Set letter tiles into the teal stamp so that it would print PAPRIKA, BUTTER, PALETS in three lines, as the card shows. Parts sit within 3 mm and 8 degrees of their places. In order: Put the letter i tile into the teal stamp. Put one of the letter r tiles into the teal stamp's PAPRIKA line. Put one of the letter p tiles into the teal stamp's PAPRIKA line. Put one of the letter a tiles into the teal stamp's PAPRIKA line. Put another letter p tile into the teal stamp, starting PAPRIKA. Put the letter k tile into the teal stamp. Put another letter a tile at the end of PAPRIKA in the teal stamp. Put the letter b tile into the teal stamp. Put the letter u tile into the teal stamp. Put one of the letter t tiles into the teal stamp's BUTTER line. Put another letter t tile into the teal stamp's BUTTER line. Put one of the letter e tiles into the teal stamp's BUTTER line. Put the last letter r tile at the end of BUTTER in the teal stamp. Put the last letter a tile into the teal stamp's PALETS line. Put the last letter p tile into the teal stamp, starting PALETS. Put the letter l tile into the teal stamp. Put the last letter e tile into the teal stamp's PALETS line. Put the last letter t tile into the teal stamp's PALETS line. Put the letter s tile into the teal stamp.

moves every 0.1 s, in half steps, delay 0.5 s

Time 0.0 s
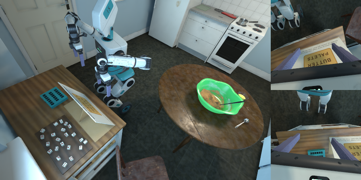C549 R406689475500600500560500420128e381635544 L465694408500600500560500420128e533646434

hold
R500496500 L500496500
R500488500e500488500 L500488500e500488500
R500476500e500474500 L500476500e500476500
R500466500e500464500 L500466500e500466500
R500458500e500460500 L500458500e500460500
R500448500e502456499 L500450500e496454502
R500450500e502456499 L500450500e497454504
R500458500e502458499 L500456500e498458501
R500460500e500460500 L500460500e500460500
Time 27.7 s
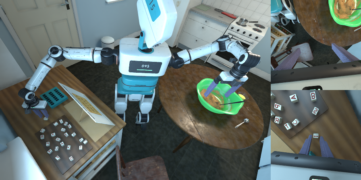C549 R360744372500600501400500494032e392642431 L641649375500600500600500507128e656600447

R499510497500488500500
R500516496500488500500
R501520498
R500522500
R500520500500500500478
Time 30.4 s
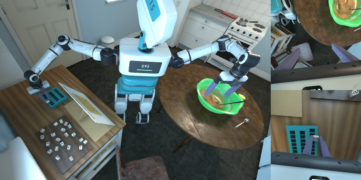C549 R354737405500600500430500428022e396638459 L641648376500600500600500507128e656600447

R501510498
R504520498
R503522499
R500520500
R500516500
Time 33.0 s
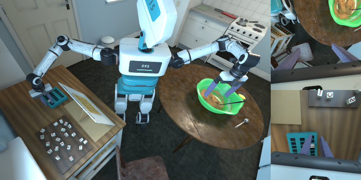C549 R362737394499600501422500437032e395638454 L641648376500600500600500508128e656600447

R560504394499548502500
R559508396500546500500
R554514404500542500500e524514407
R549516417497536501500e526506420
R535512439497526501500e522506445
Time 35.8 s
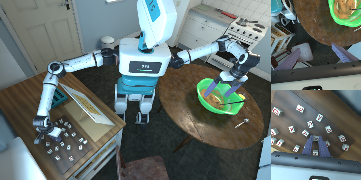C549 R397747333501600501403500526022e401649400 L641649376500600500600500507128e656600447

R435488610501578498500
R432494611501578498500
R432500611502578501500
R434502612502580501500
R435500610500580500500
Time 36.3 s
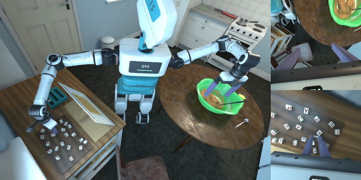C549 R389736345500600500416500554022e395644413 L641649375500600500600500507128e656600447

R435502610501580498500e508492578
R433504609503578499500
R434506607502576501500
R438508601502570501500
R447510587500562500500e510500534
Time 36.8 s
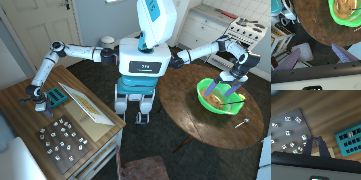C549 R371735376500600500477501597022e392640440 L641649376500600500600500508128e656600447

R461510563500544500500e509504527
R477508537502528501500
R490504517
hold
R500500500499500502500
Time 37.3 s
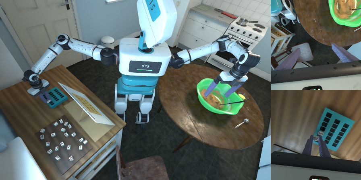C549 R354737405501600500547500588022e395637457 L641649376500600500600500508128e656600447

hold
hold
R500510500
R500522500
R501524498
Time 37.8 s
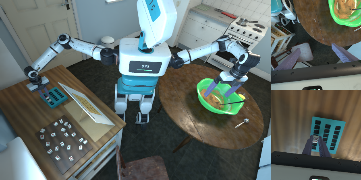C549 R349738413500600500562500578022e396638460 L641649376500600500600500508128e656600447

R501520498
R500516500
R500516500
R500518500
R500516500501500498500
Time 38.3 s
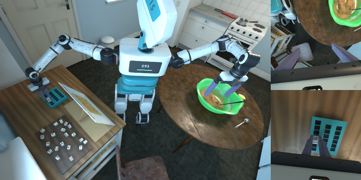C549 R349741413500600500562500578022e396638460 L641649376500600500600500507128e656600447

R500508500
hold
R500500500
hold
hold
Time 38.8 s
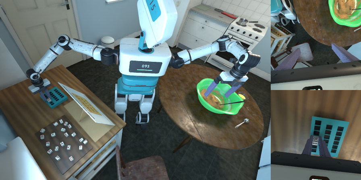C549 R349744413500600499562500578022e396639458 L641649376500600500600500508128e656600447

hold
R500500500500500500510
hold
hold
hold
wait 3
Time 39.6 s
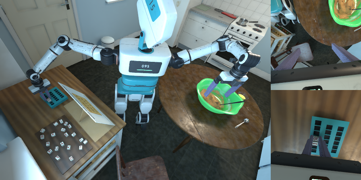C549 R349744413500600499562500578022e396639458 L641649376500600500600500508128e656600447

R500488500
R501474498
R513470490
R527474475
R550482449
R573488427e497494489
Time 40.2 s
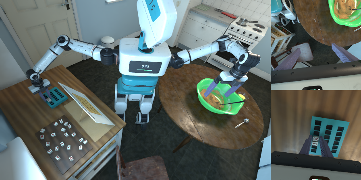C549 R349744413500600500562500578032e396639458 L641649376500600500600500507128e656600447

R585494419e493500477
R586496417e490502466
R587498415500498500500e488508458
R586500417
R585500416
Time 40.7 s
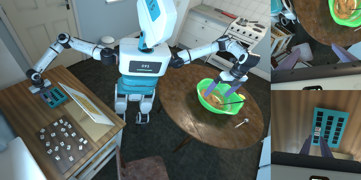C549 R358737404500600499562500578032e396636460 L641648376500600500600500508128e656600447

R586502417
R586502417499498497500
R586502417
R586504417
R586508417
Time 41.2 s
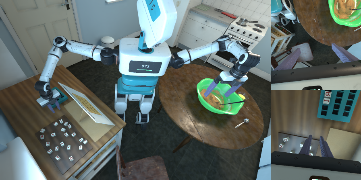C549 R381736381500600500562501579032e394637450 L641649376500600500600500507128e656600447

R579512424
R570514432500498500500
R551514447
R533512466
R517508484
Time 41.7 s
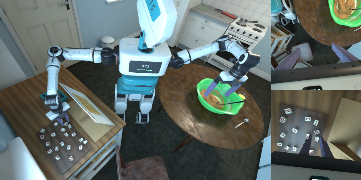C549 R405737357501600500561500579032e392641429 L641649376500600500600500507128e656600447

hold
hold
R499516502
R499530502500498500500
R499528502
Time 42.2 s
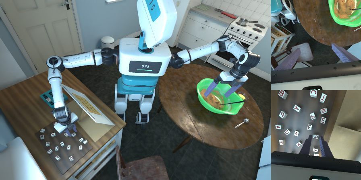C549 R420741343500600500560500580032e396647410 L641649375500600500600500507128e656600447

R498520499498498499478
R500512500
R500506500
hold
hold
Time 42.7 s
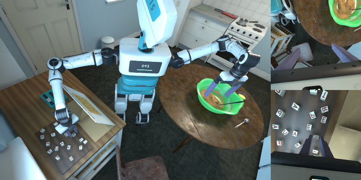C549 R420745343500600500560500580032e397648408 L641649376500600500600500508128e656600447

hold
hold
R500478500
R496454502500498500500
R487452513500484500500
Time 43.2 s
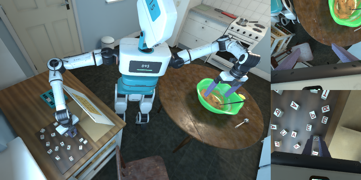C549 R420747343501600499559500581022e397648408 L641649376500600500600500508128e656600447

R471462529502466501500
R448472550500438500500
R429482569500416500500
R420490577500406500500
R420496577502404501500e490482578
R421500576502404501500e495486577
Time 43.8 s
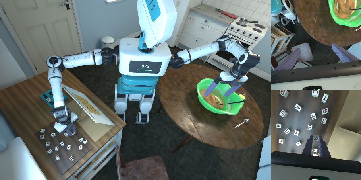C549 R418740344501600499555500583022e396646411 L641649376500600500600500507128e656600447

R420500577500404500500e500488573
R420500577500404500500e504486566
R420500577502404501500e507488558
R420500577502404501500e509490555
R420500577500404500500e511488551
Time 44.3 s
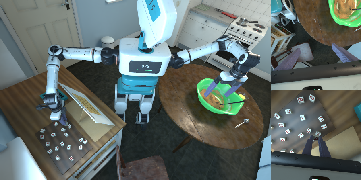C549 R400735362501600500482500598022e392640432 L641649376500600500600500508128e656600447

R421500576500406500500e511492544
R422502574500408500500e510496537
R423504572502408501500e508500529
R423506572502408501500e507506523
R429508566500412500500e506510518
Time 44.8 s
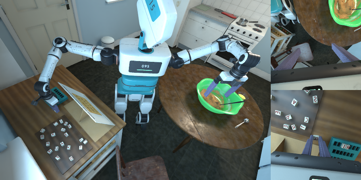C549 R378735384500600501411500546022e394637450 L641649376500600500600500507128e656600447

R436510562500422500500e504512512
R452508548501440503500
R468508530501460503500
R484504514502480501500
R495502504
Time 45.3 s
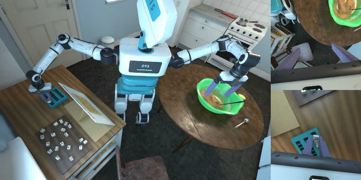C549 R356736405500600501408501461022e396637459 L641648376500600500600500507128e656600447

hold
hold
R500510500
R501522498
R501524498
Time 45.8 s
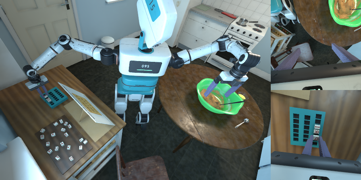C549 R345738416499600501437500422022e397639461 L641648376500600500600500507128e656600447

R500520500
R500516500
R500514500
R500508500
hold
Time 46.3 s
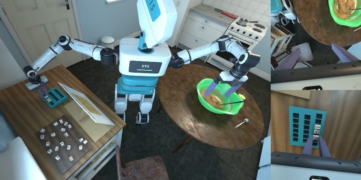C549 R345741416499600501437501422022e396640459 L641649376500600500600500507128e656600447

hold
R500502500
hold
hold
hold
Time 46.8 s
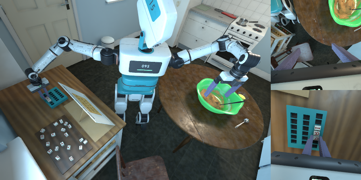C549 R345744416499600501437500422022e396641458 L641649376500600500600500507128e656600447

R500500500
hold
hold
hold
R500500500500500500510
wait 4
R500492500
R500476500
R506470490
R516474470498504499500
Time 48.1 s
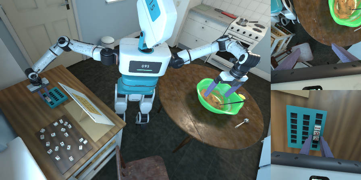C549 R345744416499600501437500422032e396641458 L641649376500600500600500508128e656600447

R530480443498508499500
R548486414500514500500
R557492399502516501500e488504458
R558496395500516500500
R558496395498516499500
